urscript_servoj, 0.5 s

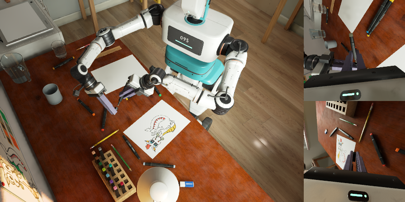R joints 75 32 -64 60 109 -84 26, 585 -115 96, -5 66 -75, -5 -75 -66, 12. L joints 82 19 -79 99 74 -58 -68, 492 -124 129, 26 -62 -74, -42 62 -67, 14. Torso joints 240. Base. Camera 1034 441 1133, -48 -34 -81, -60 80 2
servoj([1.3092, 0.5536, -1.1194, 1.0436, 1.9007, -1.4583, 0.4597]) # right
rq_move(230) # right
servoj([1.4289, 0.3285, -1.3847, 1.7273, 1.2930, -1.0088, -1.1869]) # left
rq_move(227) # left
set_torso([0.240])
set_base([0.000, 0.000, 0.0000])

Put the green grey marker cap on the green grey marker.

servoj([1.2961, 0.5869, -1.1104, 1.1037, 1.9043, -1.4481, 0.4813]) # right
rq_move(255) # right
servoj([1.4226, 0.3288, -1.3845, 1.7040, 1.3021, -1.0012, -1.2147]) # left
rq_move(255) # left
set_base([0.000, 0.000, -0.0001])
